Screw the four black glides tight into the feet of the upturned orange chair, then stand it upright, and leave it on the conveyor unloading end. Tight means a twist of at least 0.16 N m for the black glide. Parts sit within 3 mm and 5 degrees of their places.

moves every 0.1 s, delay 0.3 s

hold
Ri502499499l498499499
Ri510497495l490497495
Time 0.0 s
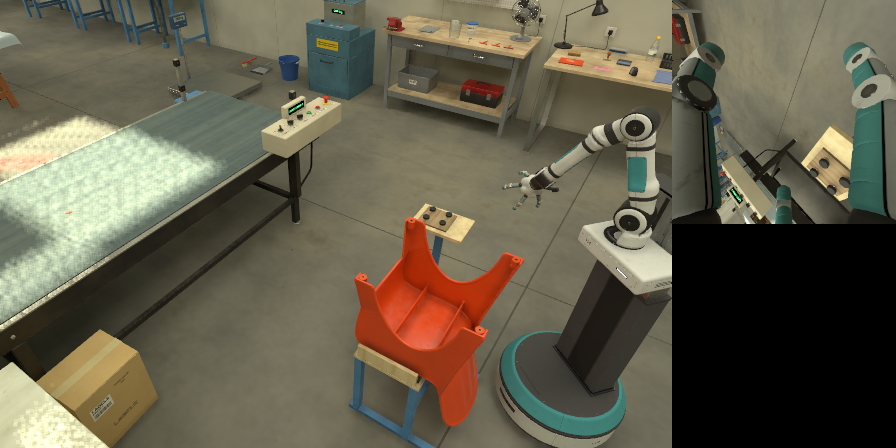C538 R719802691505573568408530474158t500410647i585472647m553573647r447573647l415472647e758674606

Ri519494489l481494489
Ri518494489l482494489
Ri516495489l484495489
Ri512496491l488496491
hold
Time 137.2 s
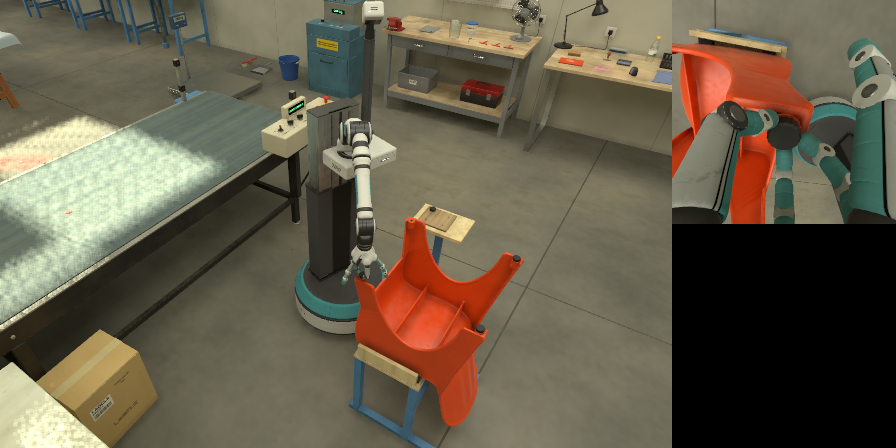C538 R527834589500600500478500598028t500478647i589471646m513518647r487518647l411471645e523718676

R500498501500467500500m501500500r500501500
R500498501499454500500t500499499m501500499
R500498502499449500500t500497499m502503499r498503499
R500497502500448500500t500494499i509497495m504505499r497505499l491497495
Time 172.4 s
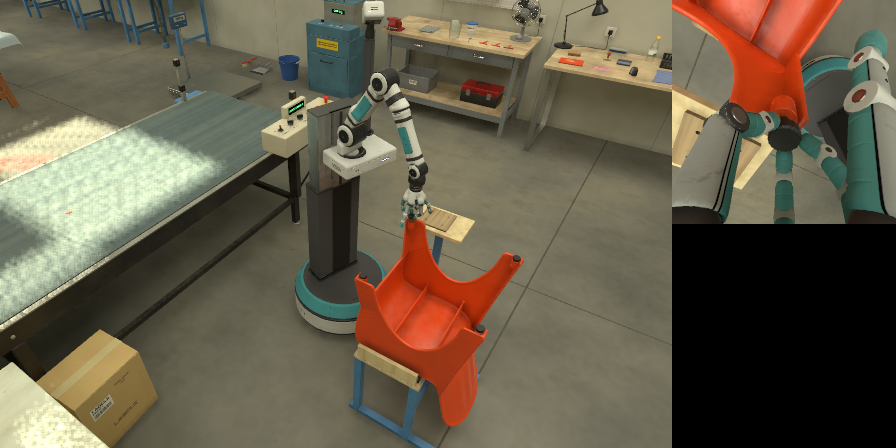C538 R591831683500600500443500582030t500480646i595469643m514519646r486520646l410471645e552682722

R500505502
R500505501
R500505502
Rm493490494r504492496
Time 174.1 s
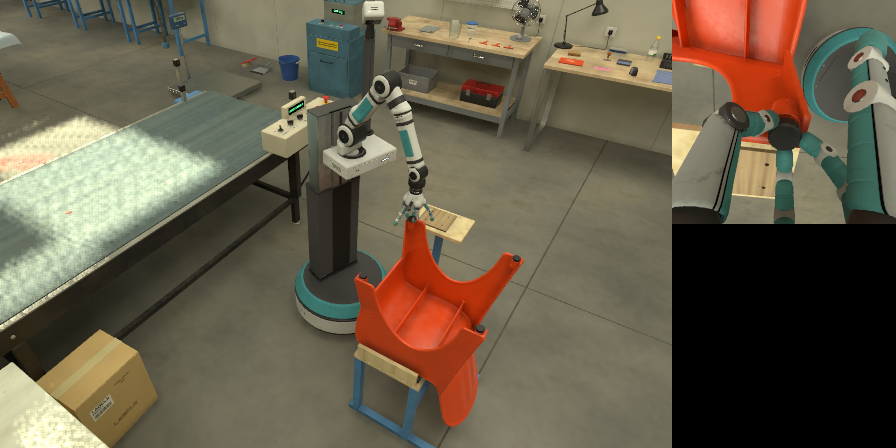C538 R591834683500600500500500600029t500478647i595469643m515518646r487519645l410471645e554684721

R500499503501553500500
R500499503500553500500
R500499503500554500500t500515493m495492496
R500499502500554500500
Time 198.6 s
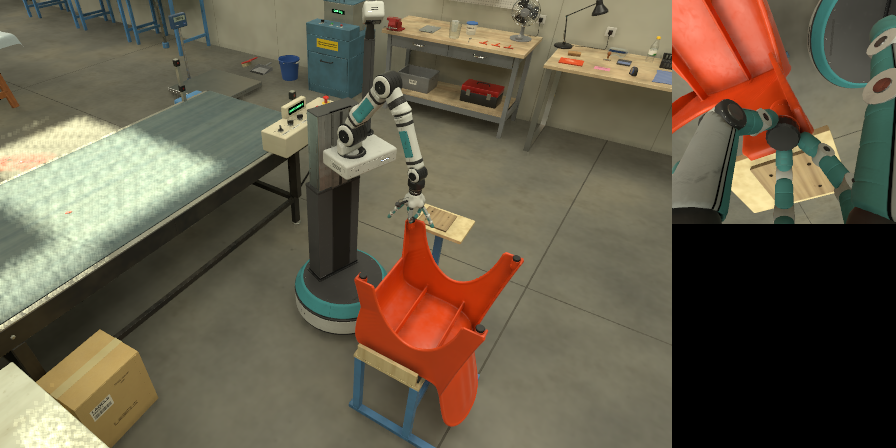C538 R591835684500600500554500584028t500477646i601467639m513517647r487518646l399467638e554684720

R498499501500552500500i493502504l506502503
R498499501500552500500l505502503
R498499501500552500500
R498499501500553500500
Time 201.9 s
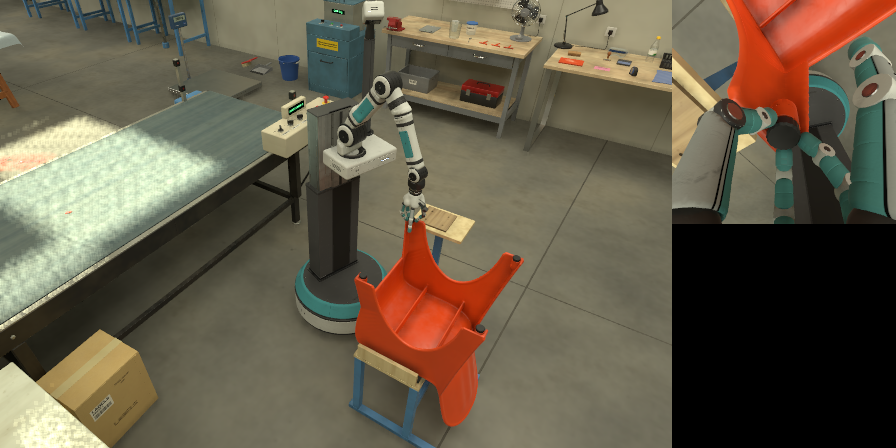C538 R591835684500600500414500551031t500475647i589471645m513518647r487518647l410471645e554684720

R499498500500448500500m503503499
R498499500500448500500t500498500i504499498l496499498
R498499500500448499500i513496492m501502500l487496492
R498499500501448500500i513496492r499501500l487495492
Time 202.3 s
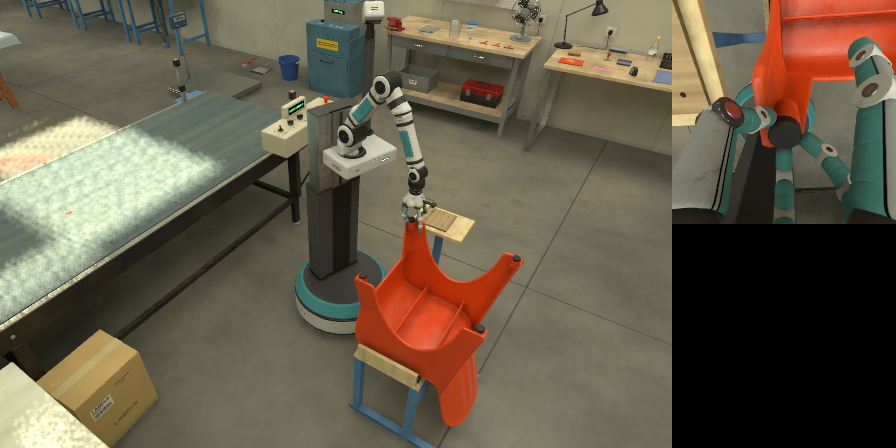C538 R591835684499600500402499483037t500473646i589471645m516521647r485521647l410471645e554684720

R499499500500448500500i513496492m500501500l487495492
R499499500500447500500i511496492l489496492
R499499501500447500500i509497492l491497493
R498499500500448500500l494498495
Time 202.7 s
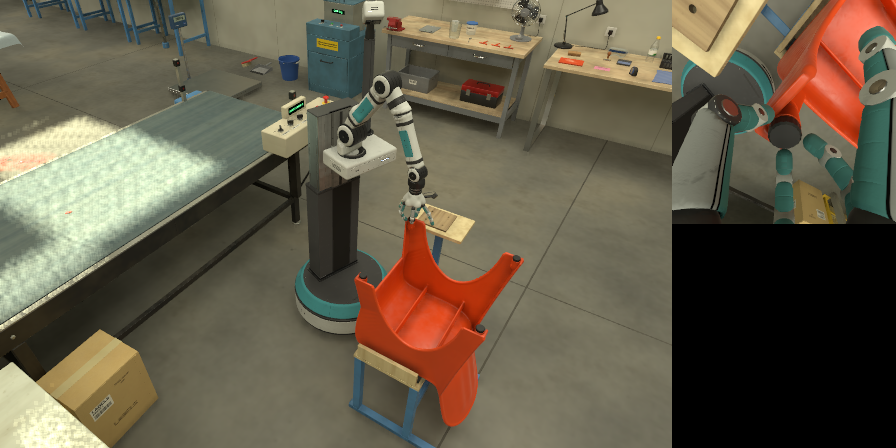C538 R591834684499600500442500418041t500471646i601467639m517523647r484523647l399467638e554684720

R498499500500448500500
R499499500500448500500
R499500501500448500500l499500499
R499500500500448500500
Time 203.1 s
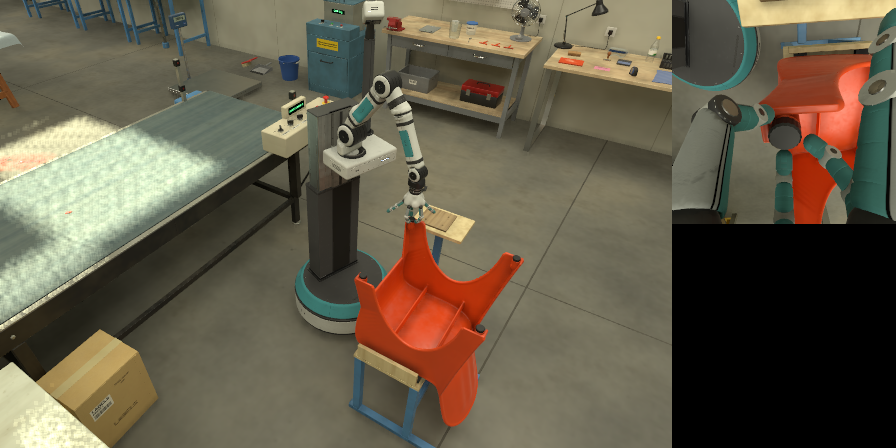C538 R591834684500600500507500400041t500471646i608465633m517523647r483523647l389464631e554684721

R498499500501448500500i504499496
R498499500500448500500
R499499500500448500500
R499499501500448500500
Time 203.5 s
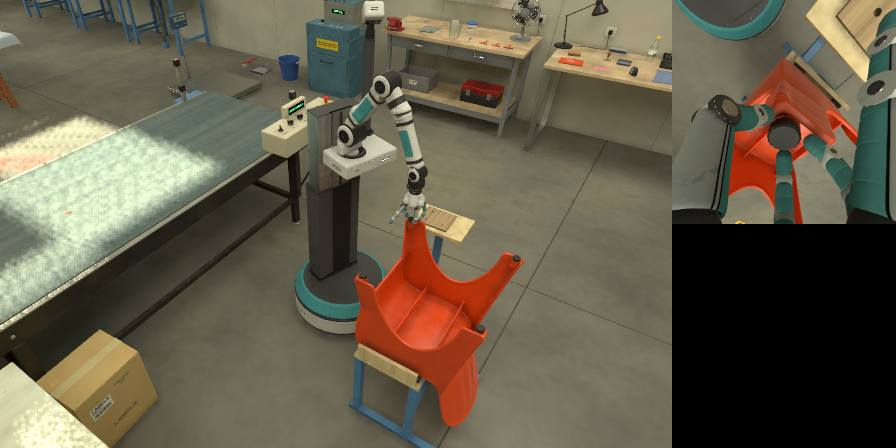C538 R591835684500600500581500442041t500471646i608465634m517523647r483523647l388463630e554684720

R499499501500448500500i504499497
R499500500500447500500
R499500500500447500500
R498500500500448500500i503499497
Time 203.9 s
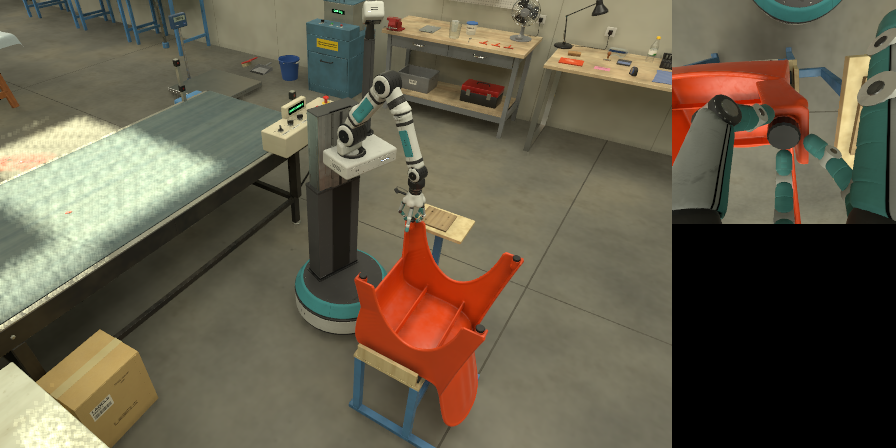C538 R591834684500600500599500516041t500471646i608465634m517523647r483523647l387463629e554684720

R498500500500448500500
R498500500500448500500
R499500501500448500500
R499500501500448499500
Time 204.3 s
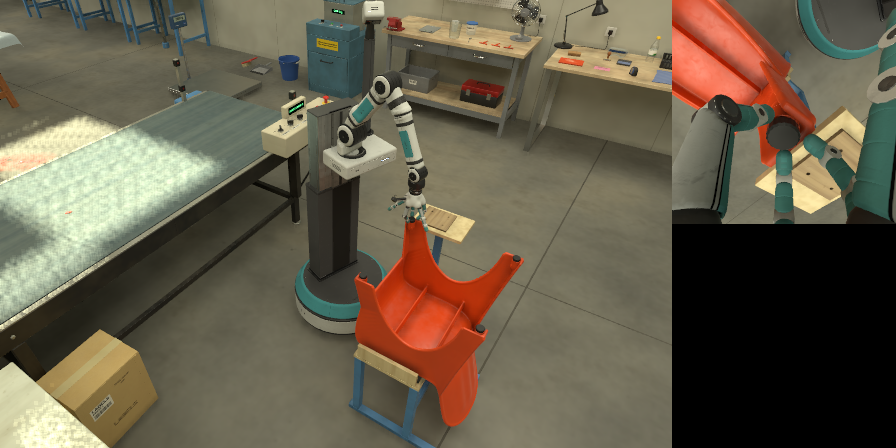C538 R591835684500600500558500581041t500471646i612464630m517523647r483523647l387463629e554684720

R499499500500448499500
R498499500500448500500
R498499500500461500500
R499499500500482500500
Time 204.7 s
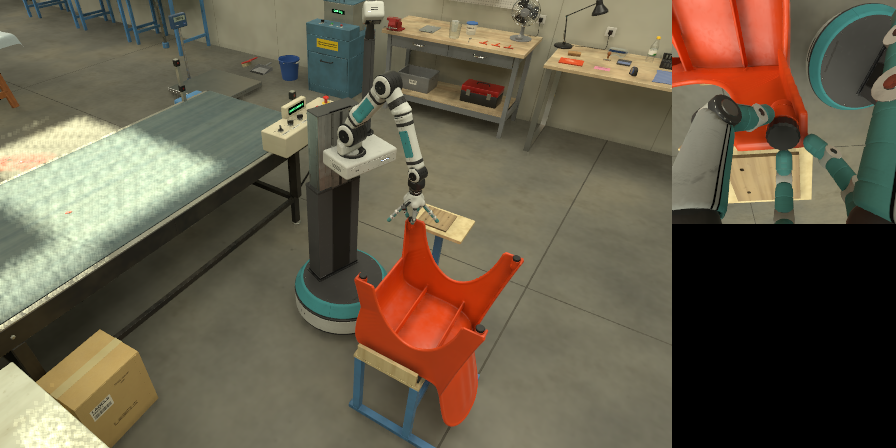C538 R591835684500600500484500599041t500471646i613464629m517523646r483523647l387463629e554684720

hold
hold
hold
Rt500503500m498497500r502497500
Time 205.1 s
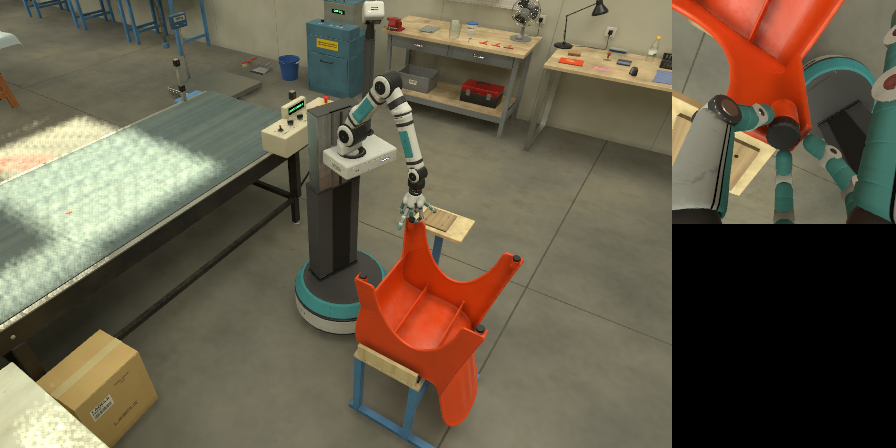C538 R591835684500600500443500582041t500471646i613464629m517523646r483523647l387463629e554684720

R498499501500501500500t500504500m497496500r503496500
Rt500504500r503496500
R499499500500502500500t500504500m497496500r503496500
Rt500499500m497496500r503496500
R498500500500503500500t500499500m497496500r503495500
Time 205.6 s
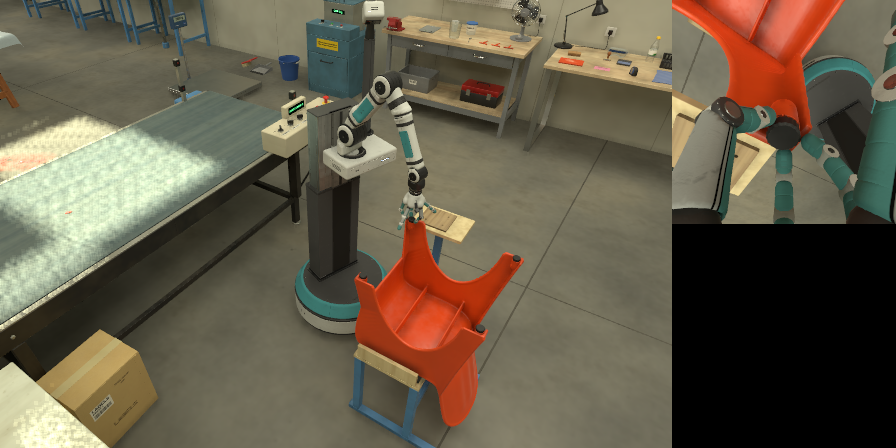C538 R591835684500600500443500582034t500475647i613464629m515520647r485520647l387463629e554684720

R498500500500510499500t500505498i499500501m498497498r502497498
R499500500500519499500t500514494i495501504m494492494r506492494l504501504
R499500500500533500500t500520490i494502505m490488491r510486491l506502505
R499499500500545500500t500517491i494502505r509487492l506502505
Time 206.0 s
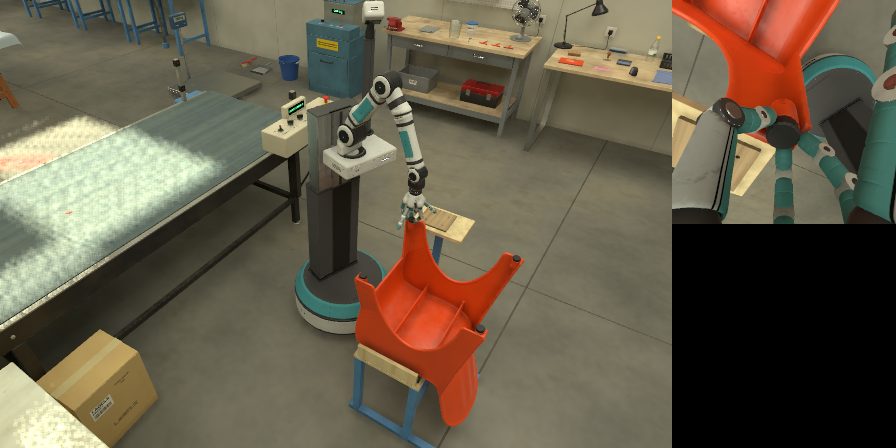C538 R591835684500600500450500587030t500475647i613464629m513517647r487518647l387463629e554684720

R498499500500550500500t500517491i494502505r509486492l506502505
R498499500500551500500t500519490i494502505m489486491r509485491l506502505
R498499501500551500500i494502504r510485490l506502505
R498499501500548500500i494502504l506502504
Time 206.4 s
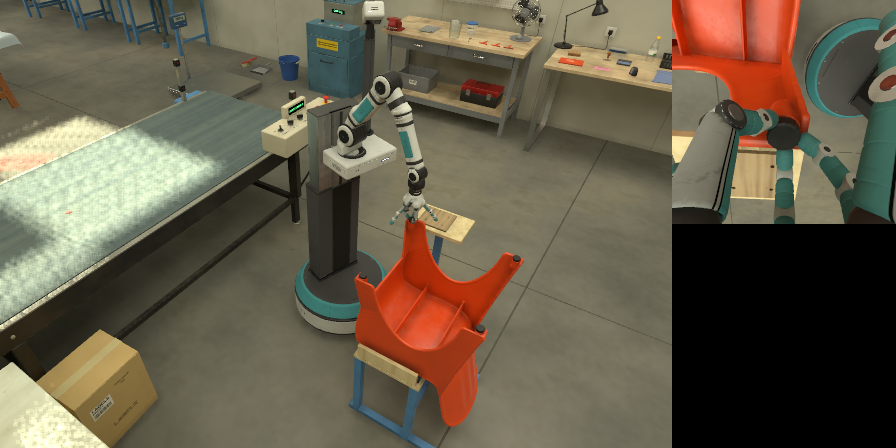C538 R591835684500600500508500600028t500477646i606466635m513517646r488518646l394466635e554685720

R498499501500530500500i493502504
R498499501500511500500i493502504
Ri493502504l504501502
Ri494502503l505502503
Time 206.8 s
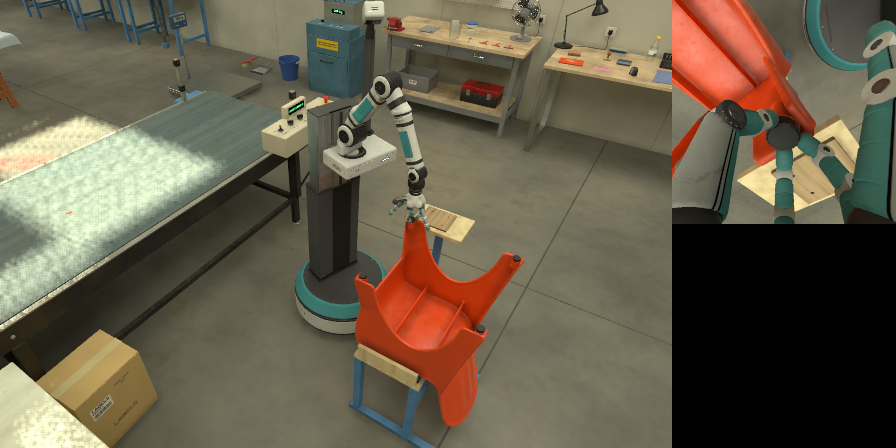C538 R591835684501600500566500575027t500477646i598468640m512517646r488517646l401468640e554684720

R498499500500501500500
R498499500500508500500i497501501l505501502
R498499501500515500500
R498499501500519500500l503501501
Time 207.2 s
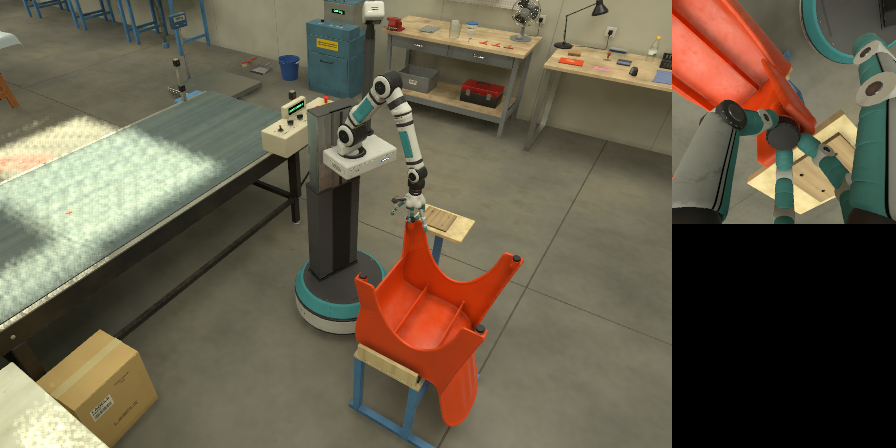C538 R591835684501600500568500574027t500477646i591470644m512517646r488518646l405469643e554684720

R498499501500520500500l502501501
R498499501500520500500
R497499501500520500500
R497499501501520500500m487488491r508484490
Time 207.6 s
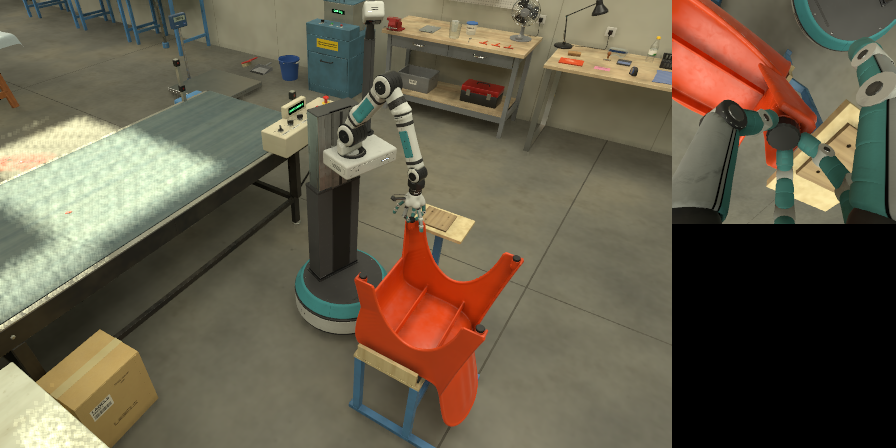C538 R591835683501600500582500557027t500477646i589471645m513517646r488518646l409470644e554684720

R498499501501520500500
R498499501500520500500r506482490
R498499501500519500500
R498499501500515500500m485490491r505481490
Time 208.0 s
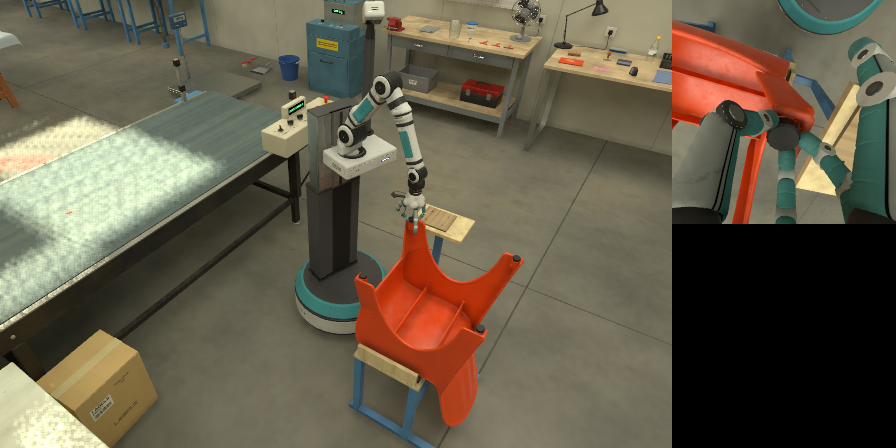C538 R591835683500600500596500527027t500478646i589471645m514516646r490519646l411471645e554684720

R498499501500510500500
R498499501500508500500
R498499501500507500500m484491491r504480490
R499499500500498500500
